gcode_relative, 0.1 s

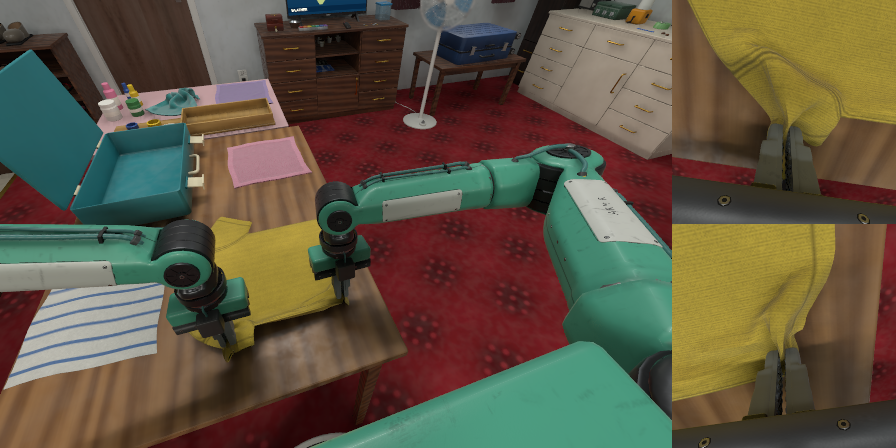R 434 -134 36, -18 1 -98, 0 -100 -1, 4. L 392 95 62, -13 1 -99, -1 -100 -1, 4. Base. Head -18 46. Camera 132 -25 570, 66 -21 -72, -31 -95 0

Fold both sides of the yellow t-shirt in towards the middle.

T1 G91 G1 X3.6 Y-0.4 Z2.4 A0.0 B2.2 C0.0 S6.1
T2 G91 G1 X7.4 Y-0.2 Z5.2 A0.0 B1.4 C0.0 S5.8
